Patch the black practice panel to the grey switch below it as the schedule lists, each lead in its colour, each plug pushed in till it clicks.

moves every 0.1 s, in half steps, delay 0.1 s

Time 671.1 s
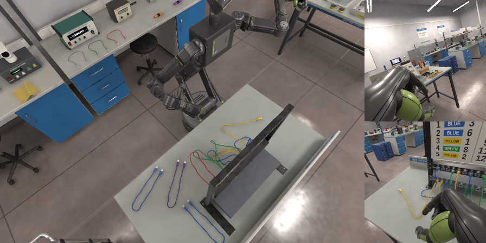C560 R513760421540576550578500438014t515526624i515568626m507543574r490541566l479539559e441760467 L716742632562574473421558478014t515474624i515433626m507456574r490460566l479461560e659748575

L499448506519504481500e485560548
L499446492519510481500e480560550
L501448478519516483500e477556555
L499452464520520485500e475550559
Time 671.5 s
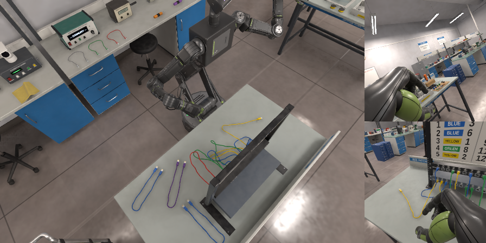C560 R513760421540576550578500438014t515526624i515568626m507543574r490541566l479539559e441760468 L717731632570568480429570491014t515474624i515433626m507456574r490460566l479461560e656761586

L498458447518526489500e472544563
L496466435517530493500e470538566
L494478422517534496500e468532566
L489492411514538502500e466526566
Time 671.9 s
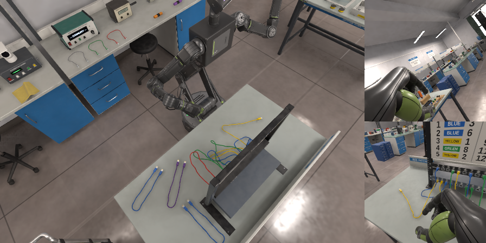C560 R513760421540576550578500438014t515526624i515568626m507543574r490541566l479539559e441760467 L716722620571567476435574515014t515474624i515433626m507456574r490460566l479461560e649770600

L484504407511542508500e465518568
L478516404510542514500e466510566
L472530403509542520500e466504564
L466540406508542526500e469498560
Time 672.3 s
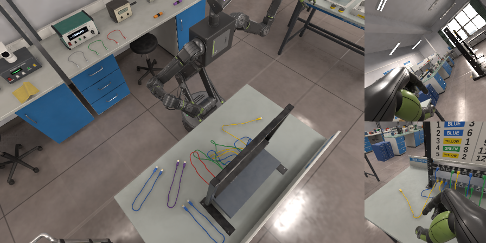C560 R513760421540576550578500438014t515526624i515568626m507543574r490541566l479539559e441760467 L711725599556574464438567541014t515474624i515433626m507456574r490460566l479461560e642772614

L459548411506542529500e471492556
L452554418505538535500e472488552
L448556427504536539500e474482549
L445556437502532541500e477480543
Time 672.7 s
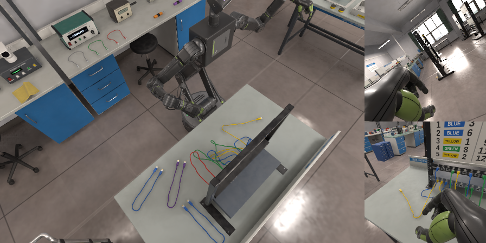C560 R513760421540576550578499438014t515526624i515568626m507543574r490541566l479539559e441760467 L700736580525586456440549562014t515474624i515433626m507456574r490460566l479461560e636769626

L444556445502528541500e480480539
L442552453504524541500e482478536
L443548463504522541500e487476530
L446542470504518541500e488478525
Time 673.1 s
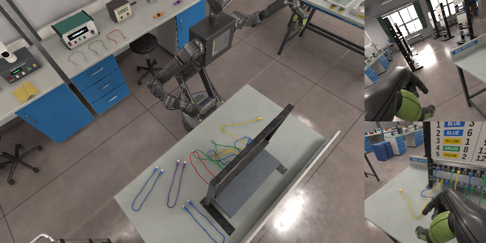C560 R513760421540576550578500438014t515526624i515568626m507543574r490541566l479539559e441760467 L687748568489590457441529576014t515474624i515433626m507456574r490460566l479461560e632765634

L451538474502514539500e491478521
L455530479503512535500e491480519
L460526486503510531500e493482517
L467520489502508525500e496484514
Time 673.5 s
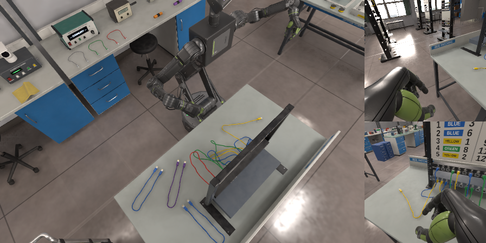C560 R513760421540576550578499438014t515526624i515568626m507543574r490541566l479539559e441760468 L675756563460584462444511582014t515474624i515433626m507456574r490460566l479461560e630760638

L473516492503506521500e497488510
L479512495502504516500e499490506
L486508496502502512500
hold
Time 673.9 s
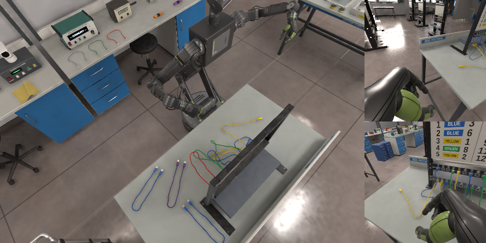C560 R513760421540576550578500438014t515526624i515568626m507543574r490541566l479539559e441760467 L669759562447578466447501585014t515474624i515433626m507456574r490460566l479461560e630758640

L498500500500500502500
hold
L500498500
hold
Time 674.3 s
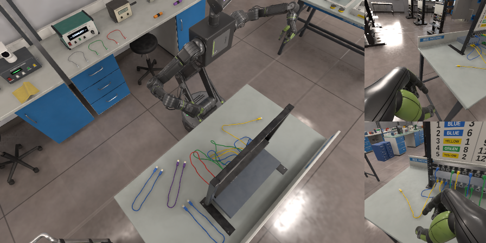C560 R513760421540576550578499438014t515526624i515568626m507543574r490541566l479539559e441760467 L668759562446577466447500585014t515474624i515433626m507456574r490460566l479461560e630758640

hold
hold
L502500500
L504500501
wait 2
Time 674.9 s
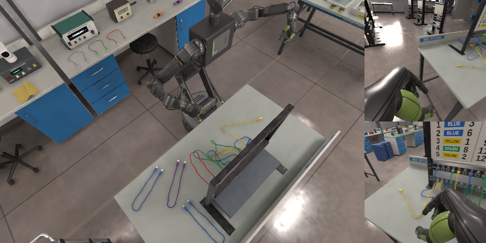C560 R513760421540576550578499438014t515526624i515568626m507543574r490541566l479539559e441760467 L669759562446577466447500585014t515474624i515433626m507456574r490460566l479461560e630758639

R512506502
R526514504500502500500
R547528509500506500500e497500506
R567540512500510500500e499500504
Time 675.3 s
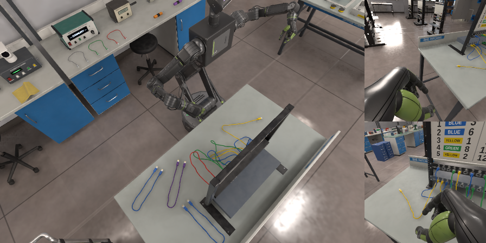C560 R516762422541576550578499437014t515526624i515568626m507543574r490540566l479539559e440760468 L669759562446577466447500585014t515474624i515433626m507456574r490460566l479461560e630758639

R581548514500512500500 L500500500
R587550515500514500500
R587552515500514500500
R585552515498514500500
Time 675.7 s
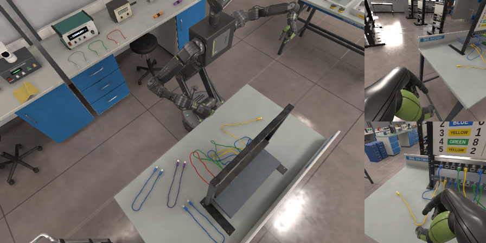C560 R534772425544576547572501431014t515526624i515568626m507543574r490541566l479539559e441759466 L669760562446577466447500585014t515474624i515433626m507456574r490460566l479461560e630758639

R585550515498512500500
R585548515498512500500
R583550513498514500500e534506463
R583550513500514498500e552558476
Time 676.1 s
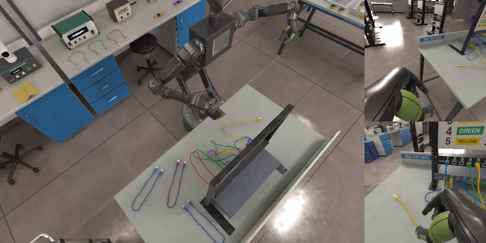C560 R552784427548577543566501425014t515526624i515568626m507543574r490541566l479539559e446756458 L669760562446577466447500585014t515474624i515433626m507456574r490460566l479461560e630758639

R589542513500514498500e569584484
R591532516498514500500
R593514516498516500500
R593498516500516500500
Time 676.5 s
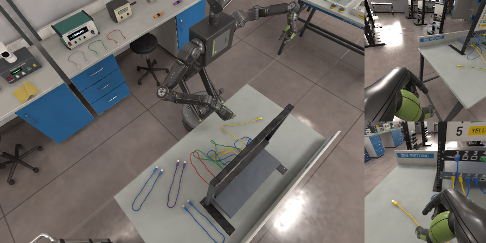C560 R571792430552577538559501419014t515526624i515568626m507543574r490541566l479539559e463773455 L669760562446577466447500585014t515474624i515433626m507456574r490460566l479461560e630758639

R587496515500512500500
R577506514498510500500
R565526512498508500500
R555542510500508500500
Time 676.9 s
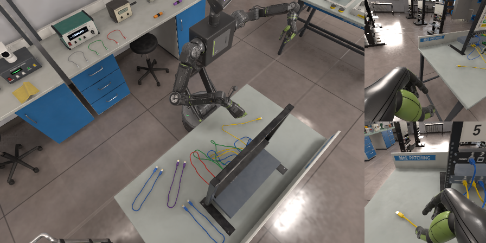C560 R590793433555577533552500414014t515526624i515568626m507543574r490541566l479539559e481784454 L669760562446577466447500585014t515474624i515433626m507456574r490460566l479461560e630758639

R545554509500506500500
R539560508498506498500
R539564508
R541564508500504500500
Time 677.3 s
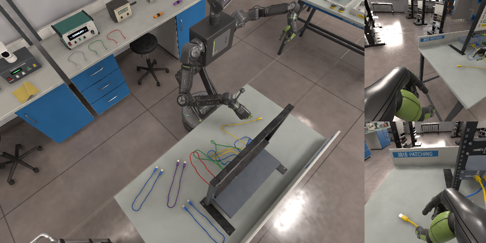C560 R601805435556577531548500412014t515526624i515568626m507543574r490541566l479539559e490791459 L669760562446577466447500585014t515474624i515433626m507456574r490460566l479461560e630758639

R541558508500506500500
R541550508500506500500
R533534507
R521520505498504500500
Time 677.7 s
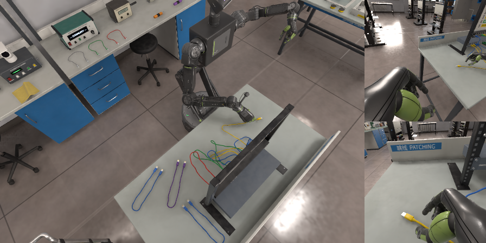C560 R610818436557577530545501411014t515526624i515568626m507543574r490541566l479539559e499795464 L669760562446577466447500585014t515474624i515433626m507456574r490460566l479461560e630758639

R508508503
R500502502
hold
R498498500
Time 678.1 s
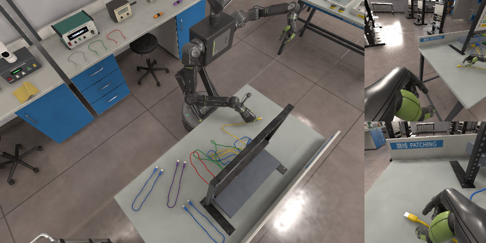C560 R612820437558577528544500410014t515526624i515568626m507543574r490541566l479539559e500796466 L669760562446577466447500585014t515474624i515433626m507456574r490460566l479461560e630758639

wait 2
R496498497
hold
R496496497
hold
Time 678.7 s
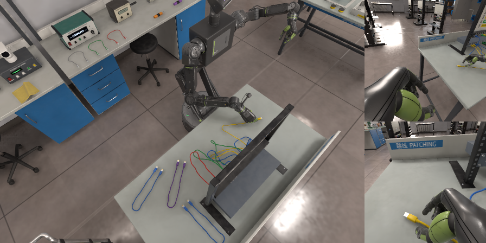C560 R612820437558577528544500410014t515526624i515568626m507543574r490541566l479539559e500796466 L669760562446577466447500585014t515474624i515433626m507456574r490460566l479461560e630758639

hold
hold
R508502501500506500500
R519508505500514500500
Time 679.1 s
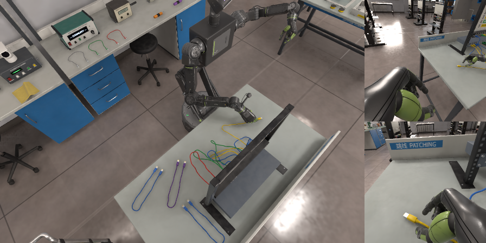C560 R613820436558577527542500409014t515526624i515568626m507543574r490541566l479539559e501797466 L669760562446577466447500585014t515474624i515433626m507456574r490460566l479461560e630758639

R533516511500520498500
R539520512500524498500
R527522508500518500500
R512520504
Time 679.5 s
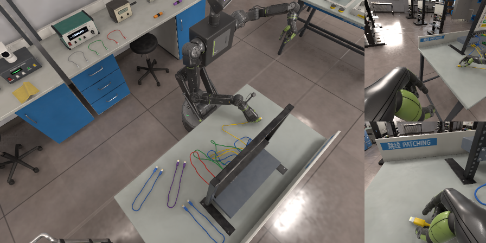C560 R621824438562576519529500404014t515526624i515568626m507543574r490541566l479539559e510801474 L670760562445577466447500585014t515474624i515433626m507456574r490460566l479461560e630758639

R500516500
R496510499
R498504500
hold
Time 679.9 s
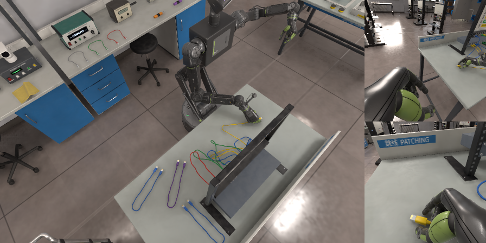C560 R621827438562576518528500404014t515526624i515568626m507543574r490541566l479539559e511801476 L669760562446577466447500585014t515474624i515433626m507456574r490460566l479461560e630758639

hold
hold
R500496500i499499499
R500494502t500504500i500493500
Ri500494500
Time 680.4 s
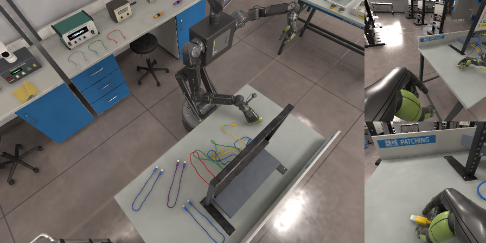C560 R621827438562577518528500404014t515526624i515567625m507543574r490541566l479539559e511801476 L669760562446577466447500585014t515474624i515433626m507456574r490460566l479461560e630758639

R498494500t500505500
Rt500504500i501493500
Rt500504500
R498498500t500504500
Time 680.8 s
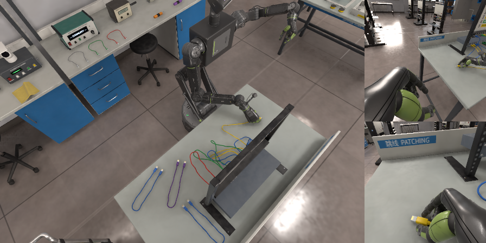C560 R621826438562577518528500404005t516532625i516560626m507543574r490541566l479539559e511801475 L669760562446577466447500585014t515474624i515433626m507456574r490460566l479461560e630758639

Rt499502499i500496499
Rt500507498i501492497m500500498r500500498l500500499
Ri501491497m500500497r500500497l500500497
R498502500t501509497m500500497l501500497
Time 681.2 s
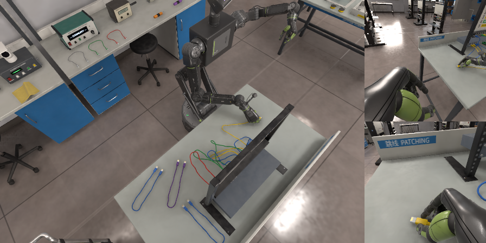C560 R621826438562577518528500404003t515532624i516557626m507543573r490540565l479539559e511801475 L669760562446577466447500585014t515474624i515433626m507456574r490460566l479461560e630758639

R498506500m500500497r500500497
R498510502t500508498m500500497r500500497l501501498
R496512501m500500497l500500498
Rm500500497r500500497l500500498
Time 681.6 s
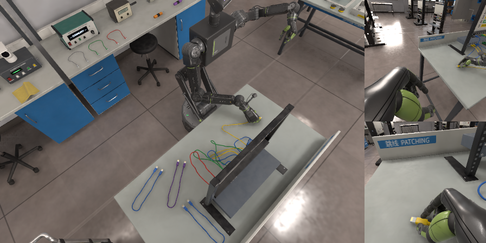C560 R621827438562576518528500404003t516533624i516557626m507544569r490540561l479540556e511801476 L669760562446577466447500585014t515474624i515433626m507456574r490460566l479461560e630758639

Rm500500497l500500498
hold
Rm500501498r500501498l500501499
Rt500510497i502490497l500501499
R498504502t501515495i503485494
R498500502t501518494i503482493m500500499r500501499l500501499
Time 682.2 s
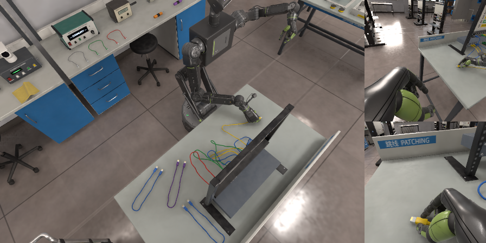C560 R621827438562576518528500404003t516533624i516557626m507545565r490541558l478541553e511801476 L669760562446577466447500585014t515474624i515433626m507456574r490460566l479461560e630758639

R498500500m500500498l500501499
Rr499501499l500501499
Rr499501499
hold
R498500502
R498492502
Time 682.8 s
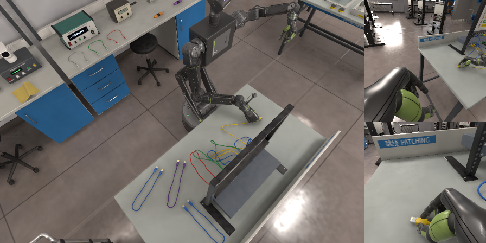C560 R621827438562576518528500404002t516533624i516557626m507545563r490542557l478542552e511801476 L669760562446577466447500585014t515474624i515433626m507456574r490460566l479461560e630758639

R496482499e500496490
R492462497e495492481
R483448495500496500500e487490478
R459444492e467492477
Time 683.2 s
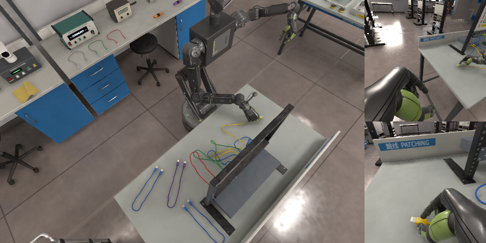C560 R620820438561577519529500404002t515533624i516557626m507545563r490542557l478542552e510800473 L669760562445577466447500585014t515474624i515433626m507456574r490460566l479461560e630758639

R437444488e449492478
R421446490500508498500e441498491
R412442493500520498500e443502503
R412438495500526500500
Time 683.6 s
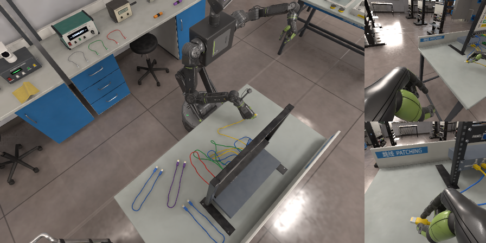C560 R604808436563576515523500403002t515533624i516557626m507545563r490542557l478542552e498799471 L669760562445577466447500585014t515474624i515433626m507456574r490460566l479461560e630758639

R416434495500528500500
R414444495502530500500
R408454494502532500500
R404462492500534500500
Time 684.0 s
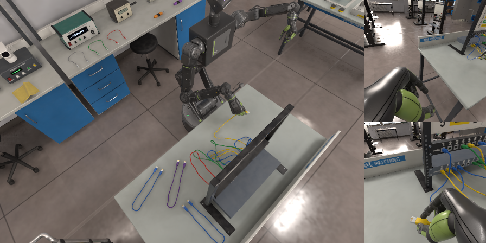C560 R586796434565576501501501400002t515533624i516557626m507545563r490542557l478542552e489800474 L669760562445577466447500585014t515474624i515433626m507456574r490460566l479461560e630758639

R407468486500536502500
R422468468500536502500e484496498
R443466447500536500500e507492481
R465466424500536500500e531490468
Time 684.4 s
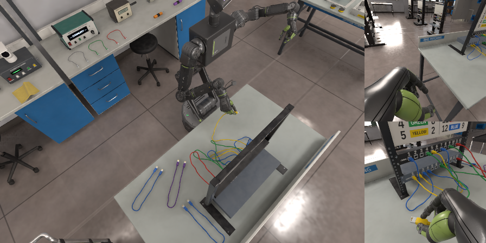C560 R569789428563576484476500403002t515533624i516557626m507545563r490542557l478542552e485799474 L669760562446577466447500585014t515474624i515433626m507456574r490460566l479461560e630758639

R482466408500536500500e548486461
R486468403500534502500
R486468403500534502500
R486468403500536500500
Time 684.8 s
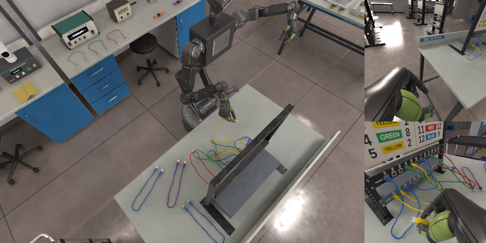C560 R565782407556577469452500412002t515533624i516557626m507545563r490542557l478542552e496796465 L669760562446577466447500585014t515474624i515433626m507456574r490460566l479461560e630758639

R486466405500536500500
R488468407500534500500e545462454
R491472410498530500500
R502484419498524500500
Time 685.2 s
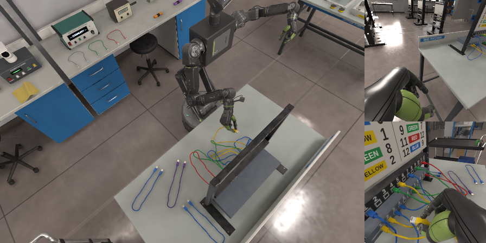C560 R563776386547577457432501427002t515533624i516557626m507545563r490542557l478542552e506788455 L669760562446577466447500585014t515474624i515433626m507456574r490460566l479461560e630758639

R516496432500516500500
R531508444
R537516453498502500500
R539520457
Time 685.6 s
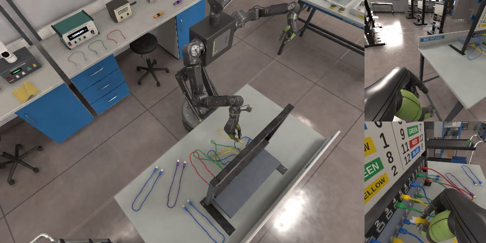C560 R569777372543577453426501433002t515533624i516557626m507545563r490542557l478542552e515782451 L669760562446577466447500585014t515474624i515433626m507456574r490460566l479461560e630758639

R536518461
R527514470
R517508482
R507502493
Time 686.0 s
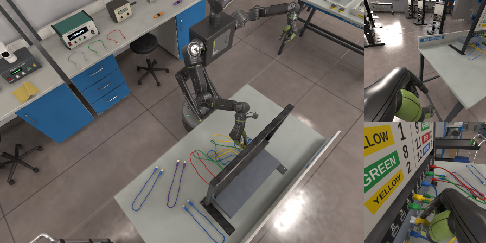C560 R575780365544577453426501433002t515533624i516557626m507545563r490542557l478542552e521779450 L669760562446577466447500585014t515474624i515433626m507456574r490460566l479461560e630758639

hold
hold
hold
hold
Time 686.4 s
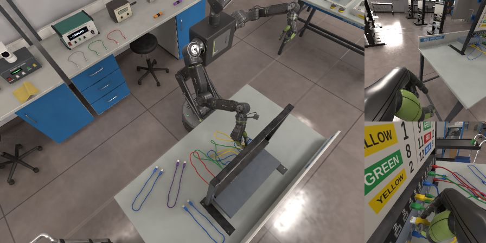C560 R575780365544577453426501432002t515533624i516557626m507545563r490542557l478542552e521779450 L669760562446577466447500585014t515474624i515433626m507456574r490460566l479461560e630758639

R498500500
hold
hold
hold
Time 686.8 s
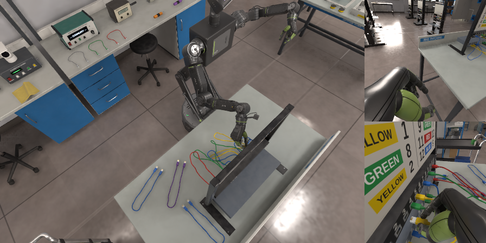C560 R576781365544577453426500432002t515533624i516557626m507545563r490542557l478542552e521779450 L669760562446577466447500585014t515474624i515433626m507456574r490460566l479461560e630758639

hold
hold
Rt503518494r500501499l500500499
hold
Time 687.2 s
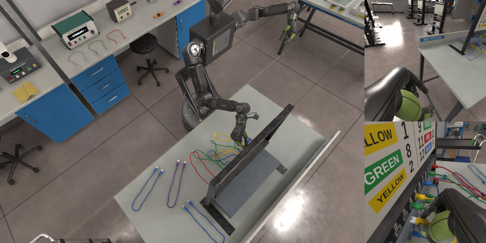C560 R576781365544577453426500432002t515533624i516557626m507545563r490543557l478542551e521779450 L669760562446577466447500585014t515474624i515433626m507456574r490460566l479461560e630758639

hold
hold
hold
hold
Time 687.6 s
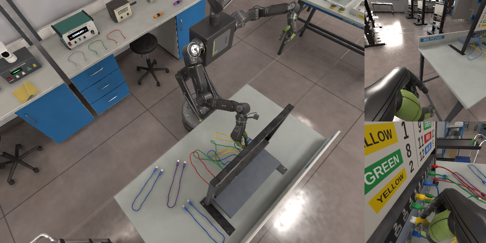C560 R576781365544577453426500432002t516533624i516557626m507545563r490543556l478542551e521779450 L669760562446577466447500585014t515474624i515433626m507456574r490460566l479461560e630758639

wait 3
R499496496
R501492492
R503492490
R503494490
hold
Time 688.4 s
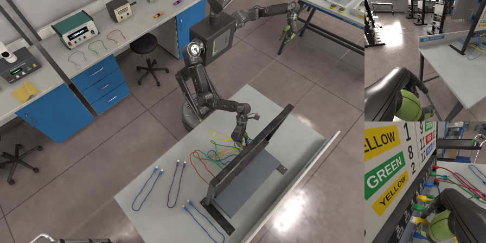C560 R576780363544577453426501432002t516533624i516557626m507545563r490543556l478542551e522777449 L669760562446577466447500585014t515474624i515433626m507456574r490460566l479461560e630758639

hold
R498498502
hold
hold
hold
